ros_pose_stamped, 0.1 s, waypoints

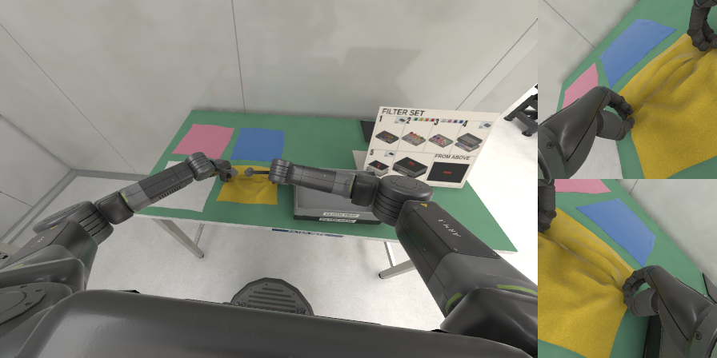R 524 33 15, -1 0 -100, 100 8 -1, 0, tips 18 56 115, 23 72 125, 6 67 123, -10 40 63, -21 39 57. L 520 240 15, -1 0 -100, -100 8 1, 0, tips 17 -44 121, 23 -58 125, 7 -53 124, -10 -43 56, -22 -42 51. Base. Head 6 52. Camera 69 9 630, 61 6 -79, 10 -99 0
right_pose: {position: {x: 0.5242, y: 0.0326, z: 0.0147}, orientation: {x: -0.678, y: -0.735, z: 0.004, w: 0.003}}
right_gripper: {position: 0.0000}
right_thumb: {thumb_x: 0.0180, thumb_y: 0.0563, thumb_z: 0.1152}
right_index: {index_x: 0.0233, index_y: 0.0719, index_z: 0.1247}
right_middle: {middle_x: 0.0058, middle_y: 0.0669, middle_z: 0.1226}
right_ring: {ring_x: -0.0098, ring_y: 0.0398, ring_z: 0.0629}
right_little: {little_x: -0.0208, little_y: 0.0389, little_z: 0.0569}
left_pose: {position: {x: 0.5198, y: 0.2398, z: 0.0148}, orientation: {x: 0.677, y: -0.736, z: -0.003, w: 0.002}}
left_gripper: {position: 0.0000}
left_thumb: {thumb_x: 0.0175, thumb_y: -0.0438, thumb_z: 0.1212}
left_index: {index_x: 0.0229, index_y: -0.0580, index_z: 0.1251}
left_middle: {middle_x: 0.0070, middle_y: -0.0532, middle_z: 0.1239}
left_ring: {ring_x: -0.0102, ring_y: -0.0430, ring_z: 0.0560}
left_little: {little_x: -0.0220, little_y: -0.0419, little_z: 0.0510}
base: {forward: 0.0000, left: 0.0000, turn_left: 0.000}
head: {pan: 0.105, tilt: 0.906}

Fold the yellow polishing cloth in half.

right_pose: {position: {x: 0.5205, y: 0.0314, z: 0.0092}, orientation: {x: -0.676, y: -0.737, z: 0.007, w: 0.001}}
right_thumb: {thumb_x: 0.0180, thumb_y: 0.0593, thumb_z: 0.1142}
right_index: {index_x: 0.0223, index_y: 0.0599, index_z: 0.1217}
right_middle: {middle_x: 0.0058, middle_y: 0.0622, middle_z: 0.1221}
right_ring: {ring_x: -0.0097, ring_y: 0.0398, ring_z: 0.0590}
right_little: {little_x: -0.0201, little_y: 0.0399, little_z: 0.0546}
left_pose: {position: {x: 0.5168, y: 0.2404, z: 0.0096}, orientation: {x: 0.676, y: -0.737, z: -0.008, w: 0.004}}
left_gripper: {position: 0.0010}
left_thumb: {thumb_x: 0.0180, thumb_y: -0.0609, thumb_z: 0.1128}
left_index: {index_x: 0.0209, index_y: -0.0421, index_z: 0.1201}
left_middle: {middle_x: 0.0056, middle_y: -0.0430, middle_z: 0.1184}
left_ring: {ring_x: -0.0097, ring_y: -0.0420, ring_z: 0.0558}
left_little: {little_x: -0.0213, little_y: -0.0410, little_z: 0.0516}
base: {forward: -0.0003, left: 0.0000, turn_left: 0.000}
head: {pan: 0.107, tilt: 0.905}
